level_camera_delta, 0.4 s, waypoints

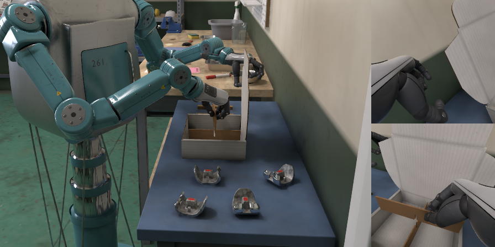R 86 403 1190, 5 82 57, 100 0 -8, 0, tips 15 40 124, 21 53 126, 4 54 125. L 228 369 1411, 29 82 -49, -79 49 35, 33, tips 16 -14 109, 15 -81 111, 6 -43 74. Base. Camera 1400, 0 34 94, 100 1 0

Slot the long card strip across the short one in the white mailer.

R500520502502507496500t503516494i499488495m500496498 L500500500500500500501t500501500i500500500m500500500 B500500500
